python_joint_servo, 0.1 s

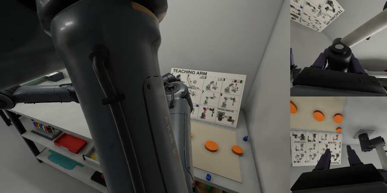R joints -25 24 -6 131 -25 -53 26, 397 -197 235, 66 21 -72, -38 92 -9, 51. L joints -2 22 -52 112 21 2 -37, 446 -35 345, 82 -56 14, 30 62 73, 62. Torso joints 612. Base. Camera -112 -387 585, 74 44 -51, 49 -87 -5
right.servo_j([-0.439, 0.420, -0.099, 2.287, -0.430, -0.932, 0.446])
right.gripper.move(0.051)
left.servo_j([-0.039, 0.392, -0.902, 1.953, 0.365, 0.027, -0.646])
left.gripper.move(0.062)
torso.move(0.612)
base.move(0.000, 0.000, 0.000)

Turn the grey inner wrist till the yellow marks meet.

right.servo_j([-0.439, 0.420, -0.099, 2.287, -0.429, -0.931, 0.445])
left.servo_j([0.028, 0.285, -0.928, 1.901, 0.470, -0.061, -0.931])
left.gripper.move(0.052)
